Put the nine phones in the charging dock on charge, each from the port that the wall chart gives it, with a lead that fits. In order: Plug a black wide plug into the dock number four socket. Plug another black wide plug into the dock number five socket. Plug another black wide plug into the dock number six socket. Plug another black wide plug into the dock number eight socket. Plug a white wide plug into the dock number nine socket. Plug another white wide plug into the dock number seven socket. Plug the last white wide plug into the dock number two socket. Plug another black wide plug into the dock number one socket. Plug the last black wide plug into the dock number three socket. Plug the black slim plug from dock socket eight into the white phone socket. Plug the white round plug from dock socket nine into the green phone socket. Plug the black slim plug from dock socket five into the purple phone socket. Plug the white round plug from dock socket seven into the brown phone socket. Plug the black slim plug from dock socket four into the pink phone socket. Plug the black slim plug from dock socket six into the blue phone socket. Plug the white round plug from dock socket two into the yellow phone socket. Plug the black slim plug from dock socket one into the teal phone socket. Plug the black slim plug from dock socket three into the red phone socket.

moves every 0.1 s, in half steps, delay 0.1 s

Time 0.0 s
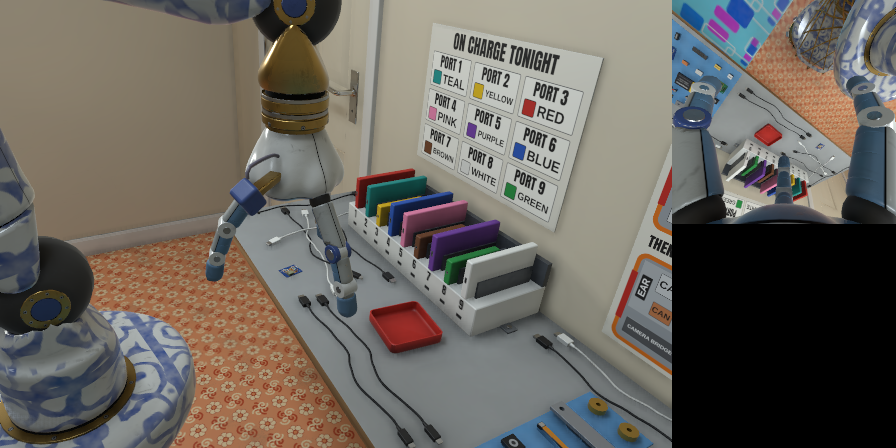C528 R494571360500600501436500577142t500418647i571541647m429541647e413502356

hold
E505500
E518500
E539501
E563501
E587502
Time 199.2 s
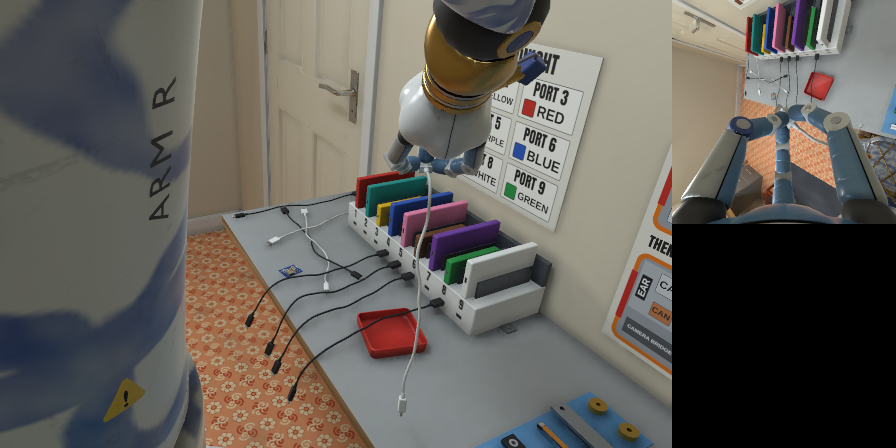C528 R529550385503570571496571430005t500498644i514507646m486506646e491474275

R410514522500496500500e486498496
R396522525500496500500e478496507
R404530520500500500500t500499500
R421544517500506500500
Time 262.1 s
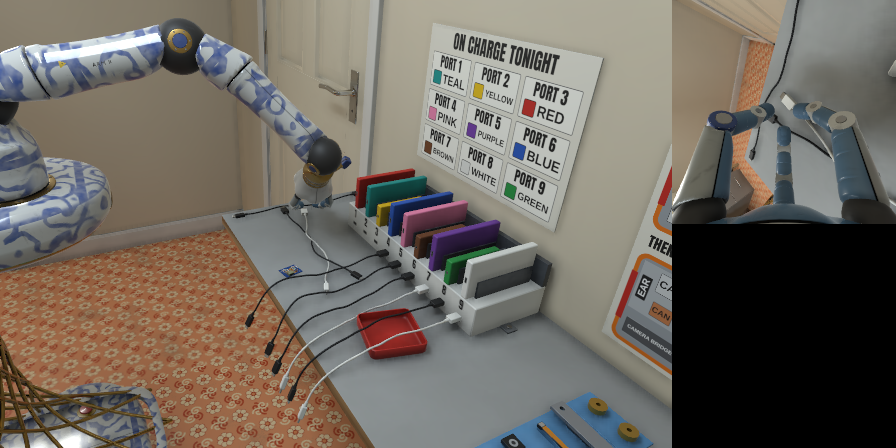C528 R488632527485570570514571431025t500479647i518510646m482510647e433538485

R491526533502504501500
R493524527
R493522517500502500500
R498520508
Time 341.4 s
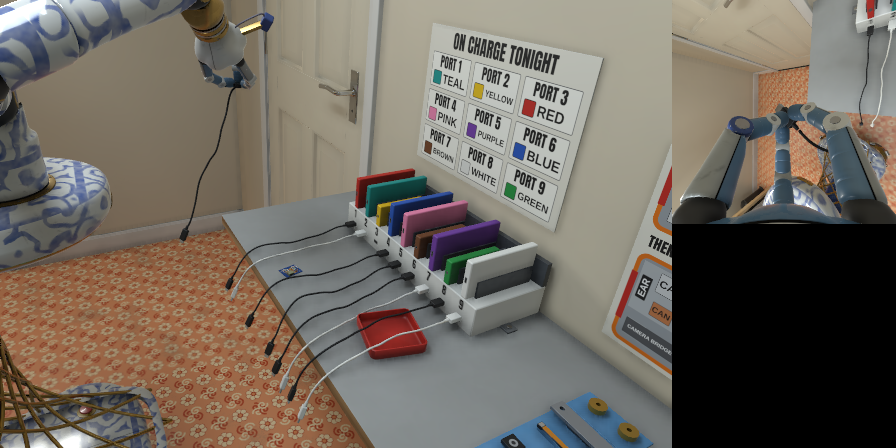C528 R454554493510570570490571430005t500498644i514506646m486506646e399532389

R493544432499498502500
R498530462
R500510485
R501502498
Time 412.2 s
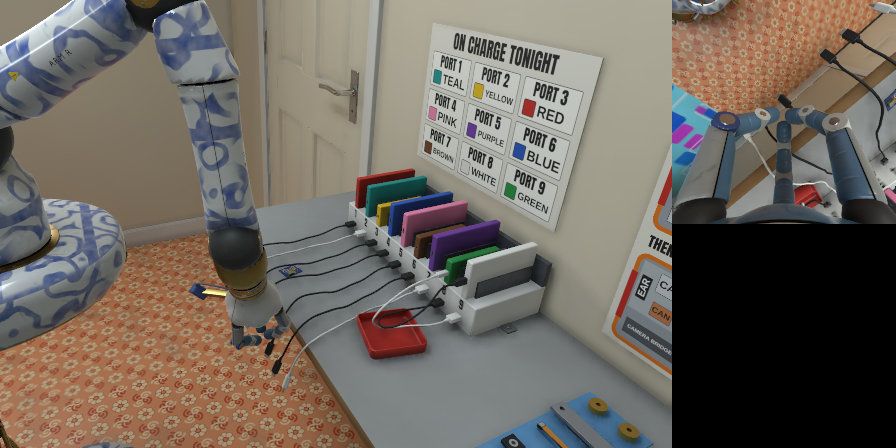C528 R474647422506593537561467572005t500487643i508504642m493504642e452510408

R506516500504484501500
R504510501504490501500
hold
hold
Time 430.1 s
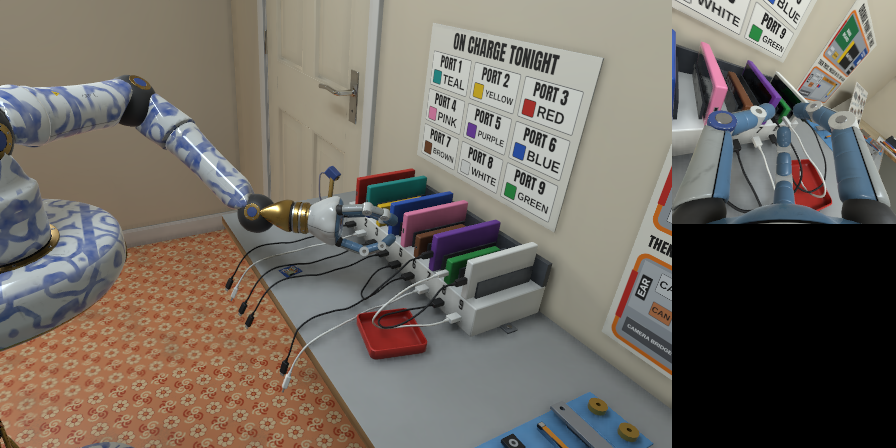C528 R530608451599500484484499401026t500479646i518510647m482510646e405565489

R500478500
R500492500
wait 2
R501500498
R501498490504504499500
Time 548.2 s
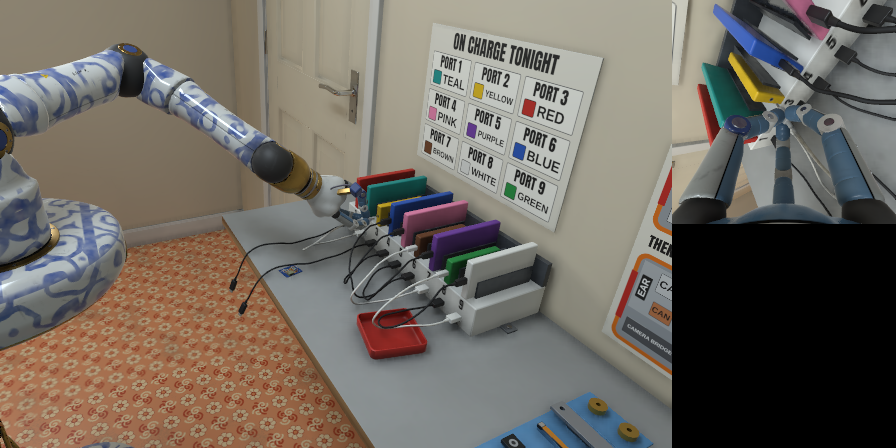C528 R520623487571561535446579471004t500492646i510504647m490505647e405551489

hold
hold
R502498501t500510495i483493491m517491490
R504498501501498498500t500510494i483493490m517491489
R506496502501498496500
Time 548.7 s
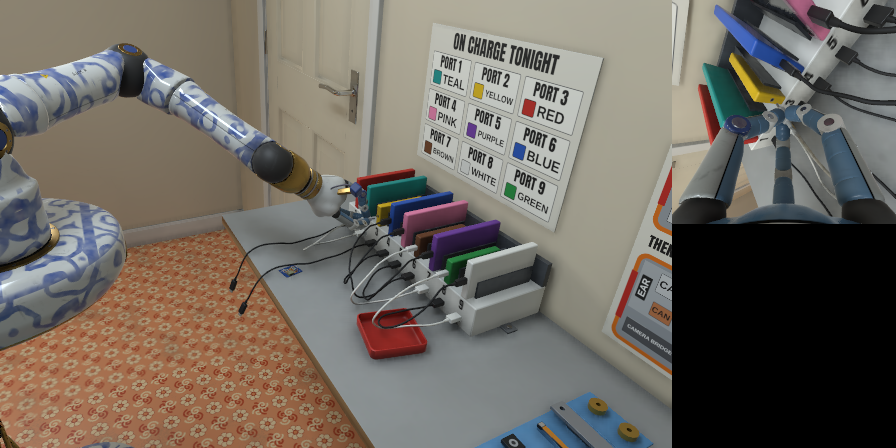C528 R520623487571561535446579471004t500493646i510504647m490504647e405551489

R506496502m518491489
R504496501503500497500
R504498501
R504498501
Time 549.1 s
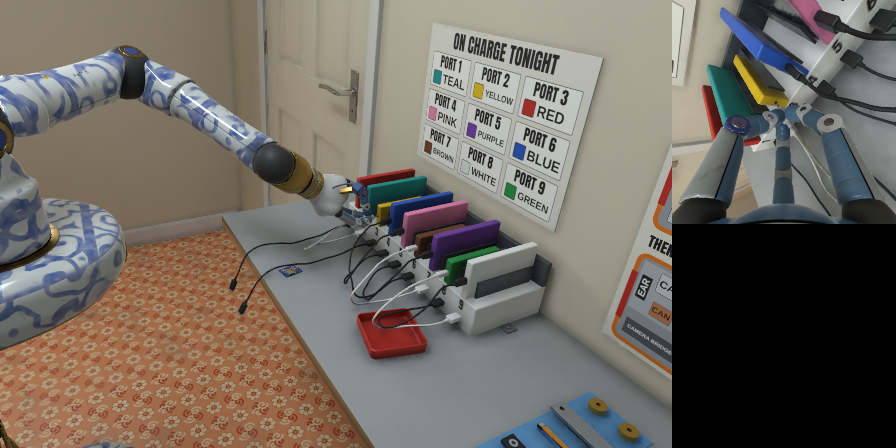C528 R521622488572559537449581472003t500493645i510504647m490504647e406552489

hold
R502500501
R501502502
R501502502
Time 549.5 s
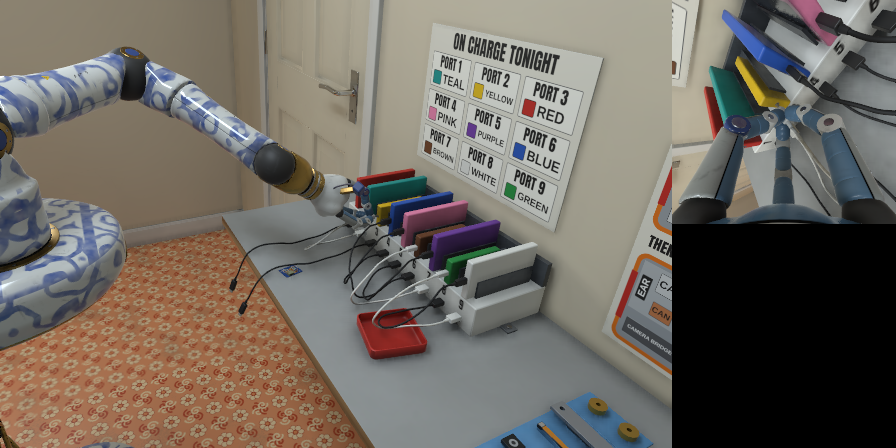C528 R522622488572558537449581472003t500493645i510504647m490504647e406552489

R501500502
R503500503
hold
R504502501
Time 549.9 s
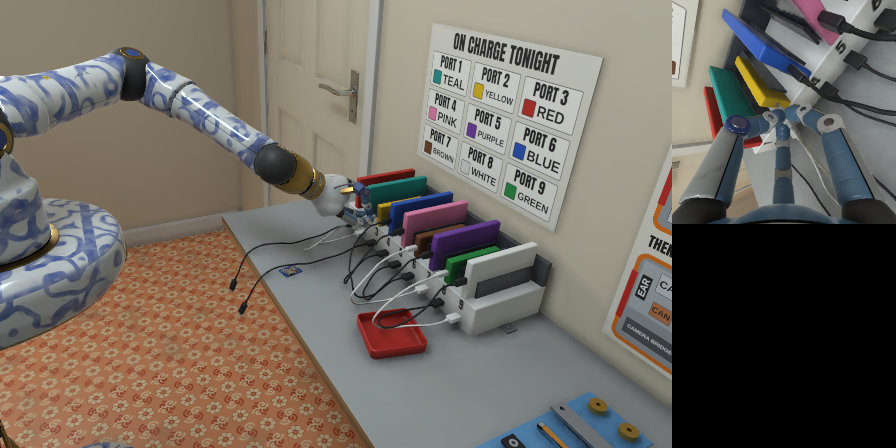C528 R522622489573558537449581472003t500493645i510504647m490504647e406552489

R504500501
R505500503
R505500503
hold
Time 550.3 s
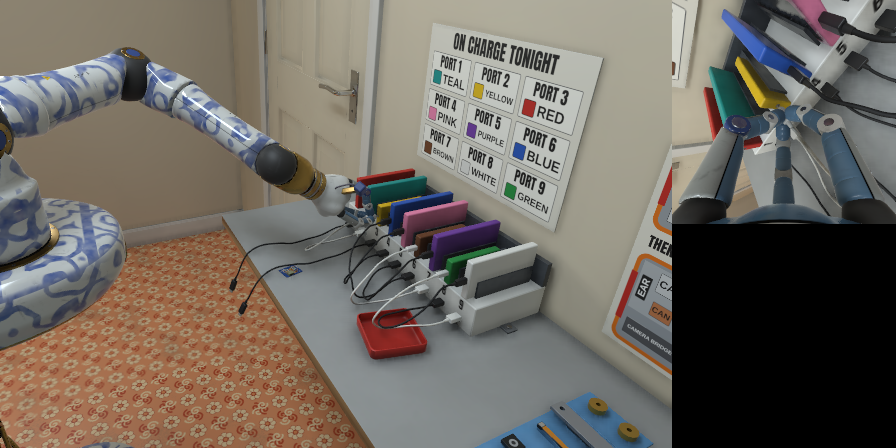C528 R523622489572558537449581472003t500493645i510504647m490505647e407552489

hold
Rt500510495i480492488m520490488
R503500503t500511494i478491486m521489486
R505500503
R507500504
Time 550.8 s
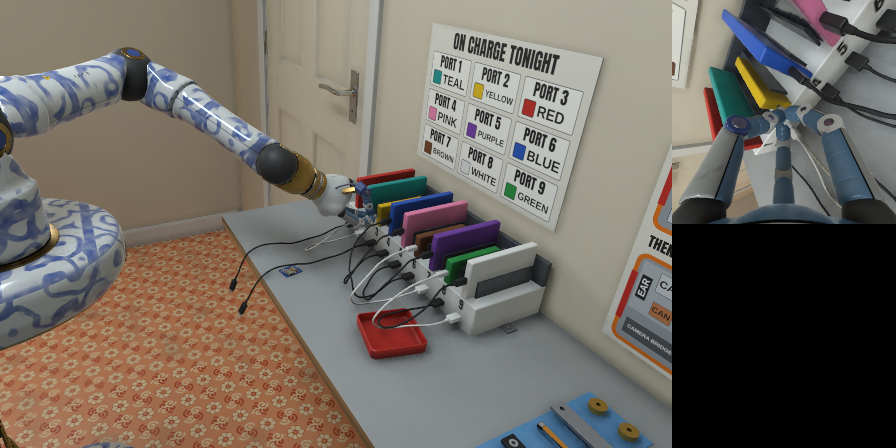C528 R523622489572558537449581472003t500494645i510504647m490505647e407552489

R509500504
R509500504m522488485
R509500504
R509500504
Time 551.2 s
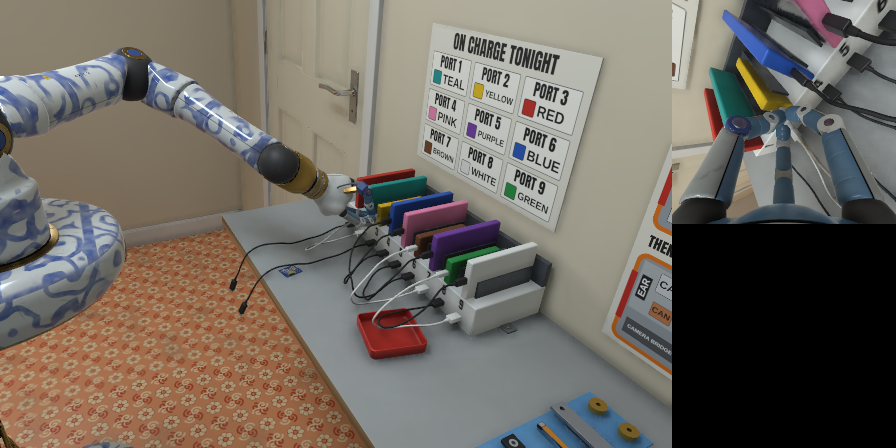C528 R524622489572558537449581472003t500494645i510504647m490505647e407552489

hold
R507500504
R507500506
hold
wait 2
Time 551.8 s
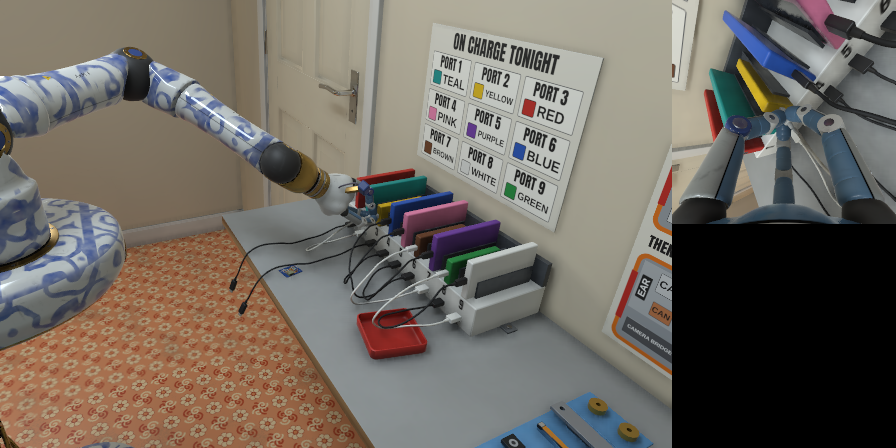C528 R524622489572558537449581472002t500495645i510504647m490505647e408552488

R503500503t500517489i469485476m531483475
R502500501t500516489i471486478m528484477
Rt500506497i489495494m511494494
Rt500499500i500501500m500501500
Rt500498500i501501500m499501500
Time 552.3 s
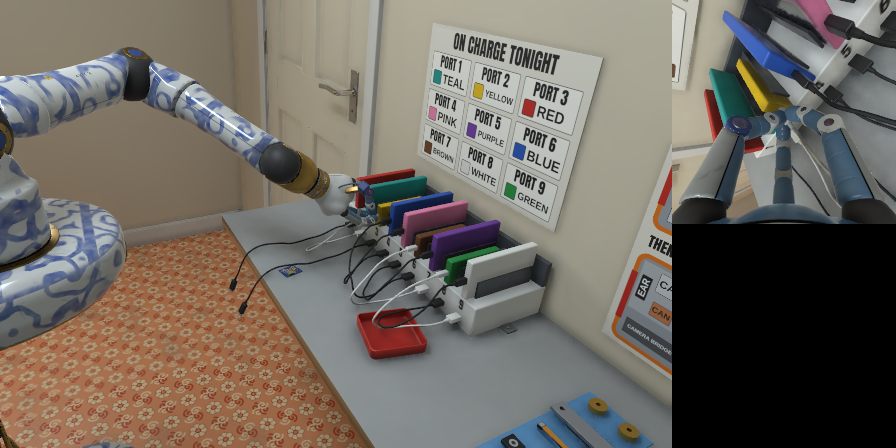C528 R524622489572558537449581472003t500495645i510504647m490505647e408552488

Rt500498500i501501500m499501500
Rt500497500i501501499m499501499
hold
Rm499500499
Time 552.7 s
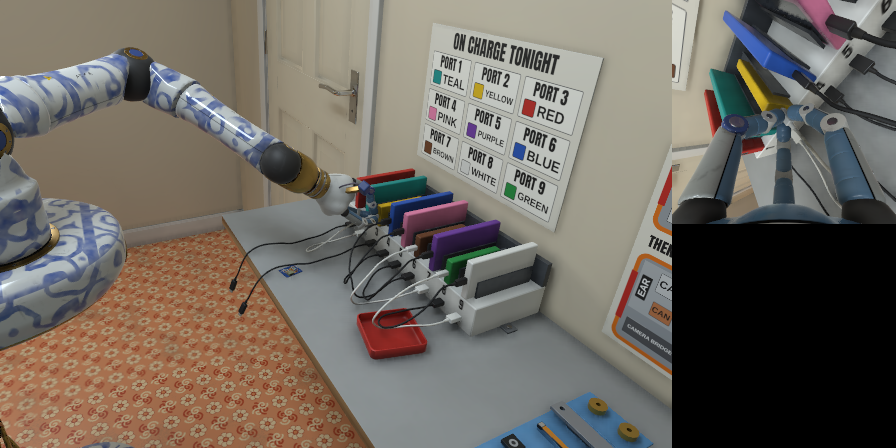C528 R525622490572558537449581472009t500491645i513506647m487507647e408552488

Rm499500500
R496498499
R492494498
R489488495
R487484493t500496500i503501500m497502500
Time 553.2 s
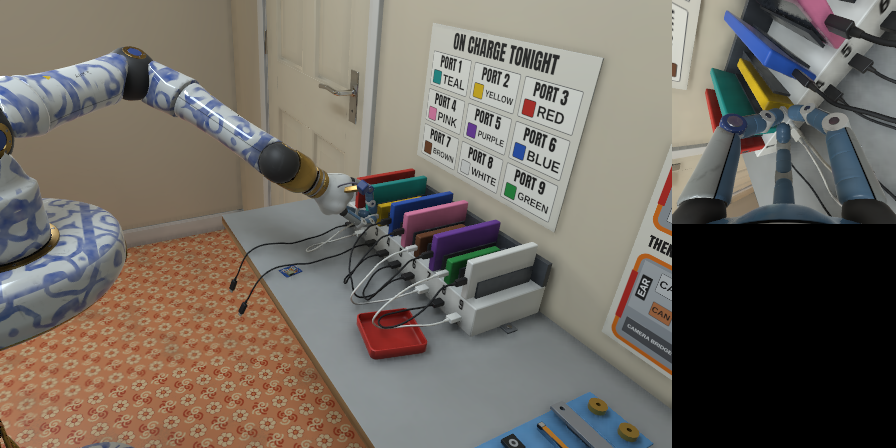C528 R524622489572558537449581472010t500491645i513506646m487507647e407552489

R484480492t500494501i503502500
R482480491t500494502i502502500m498502500
R484482492t500496501
R487486494t500497501
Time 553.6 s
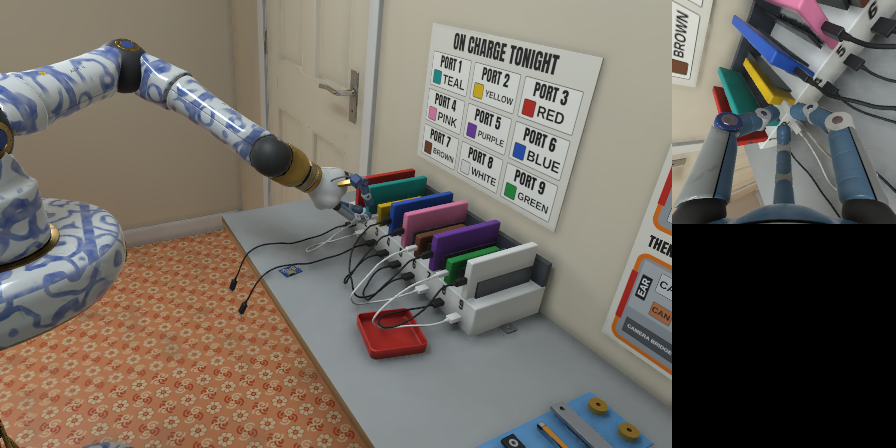C528 R520618487573558537449581472018t500485646i515508646m484509647e404549489

R493492496
hold
hold
hold
hold
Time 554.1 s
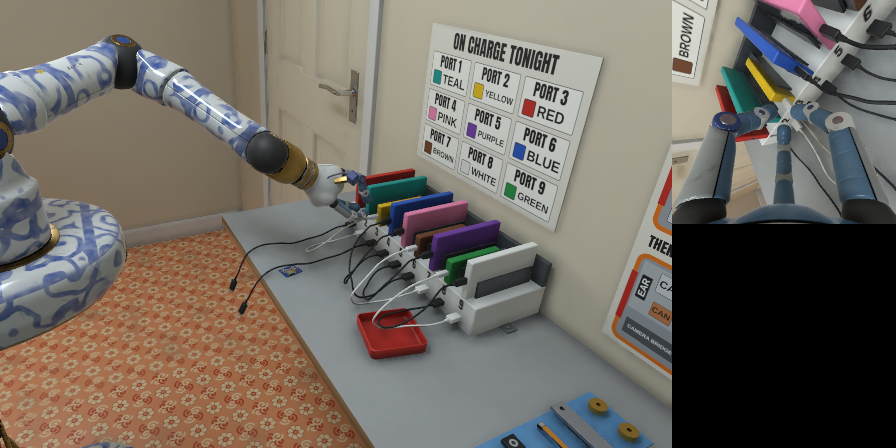C528 R519616487572558537449581472019t500483646i515508646m484509647e403547489

R491484496
R480468490t500497500i502502500m498501500
R471452486t500495500i504503500m497502500e470468502
R465440483t500496500i503502500
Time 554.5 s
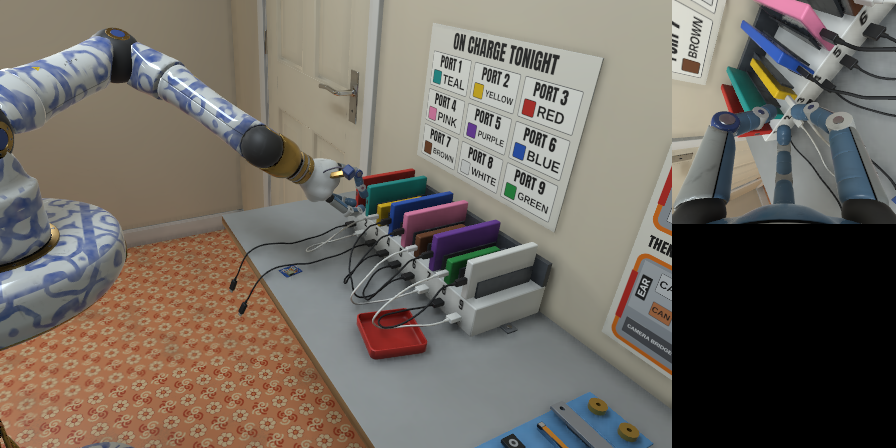C528 R516612486572558537449581472022t500481646i516509646m483510647e401544490

R462428480
R458418479
R458414479
R458414479
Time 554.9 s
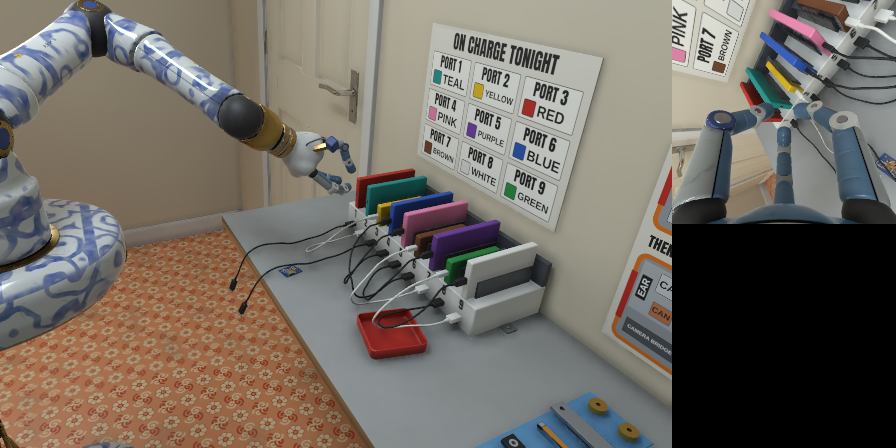C528 R507596481572558537449581472027t500478647i519511646m481511647e393533489

R462422480
R468432481e462446478
R475444485
R480458489
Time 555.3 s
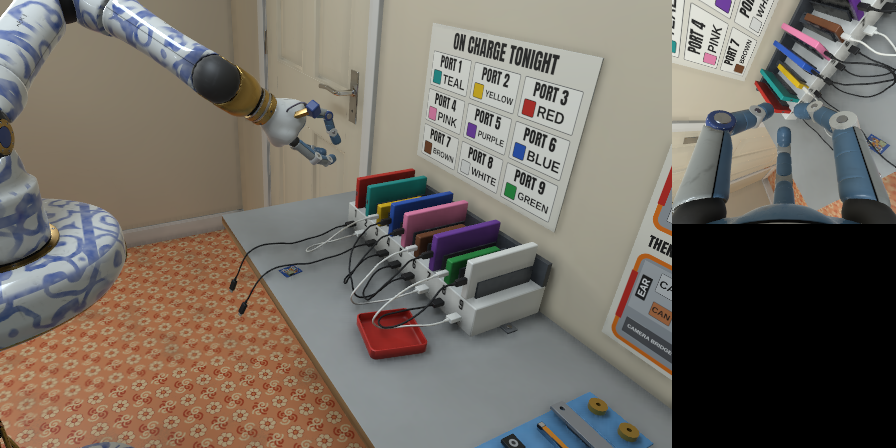C528 R500581477572558537449581472027t500478647i519511646m481511647e384518484

R489476495
hold
hold
hold
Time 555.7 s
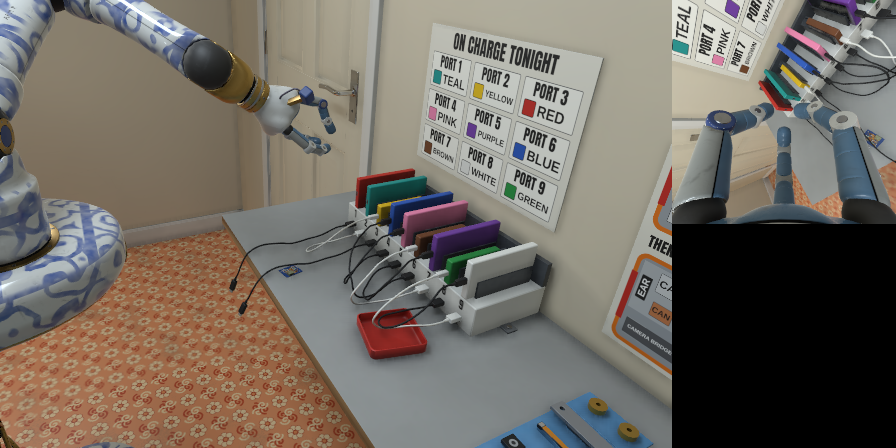C528 R498577476572558537449581472027t500478647i519511646m481511647e380514481

hold
R499504496501502502500
R500514485502508507500
R499530473507514514500
R494546461511524521500
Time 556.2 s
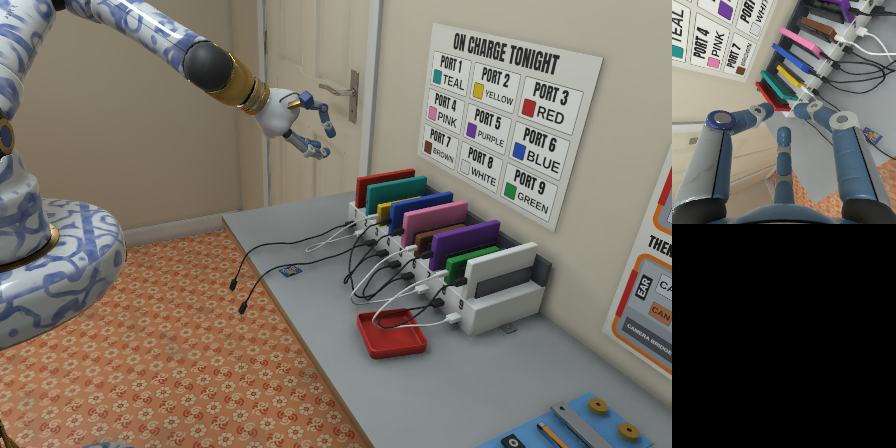C528 R497579474572560535445580475027t500478647i519511646m481511647e381513481

R487560449515532529500
R479570439517540536500
R470578432520548541500
R461584430522556543500
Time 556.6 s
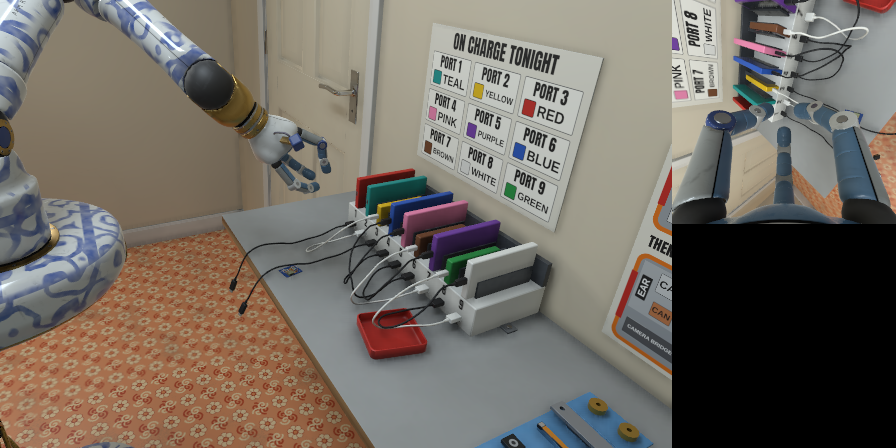C528 R494593463564572526425567500028t500478647i519511646m481511647e388509478

R447584428521562545500
R435582431521566545500e549460455
R425576439521570545500e552456445
R420570450519574544500e553456440
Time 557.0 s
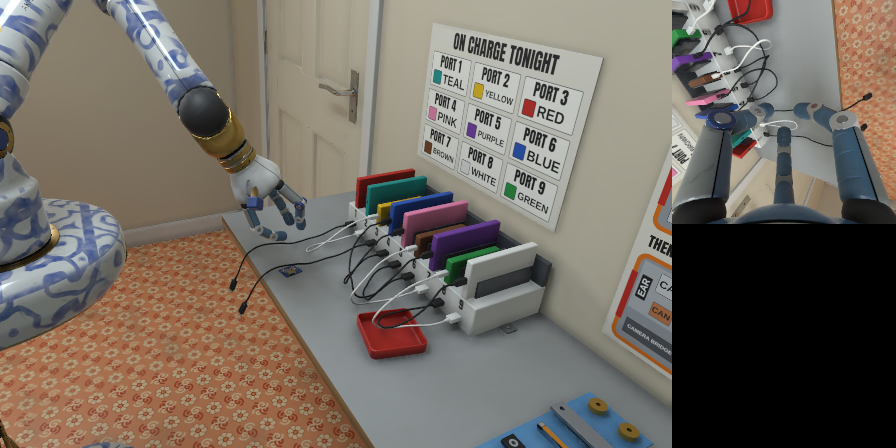C528 R482611448548587513420537547028t500478647i519511646m481511647e398503471

R419564468520574542500e554460436
R423556488521574539500e556464430
R427544503520576532500e551464425
R436526514520574526500e542464420
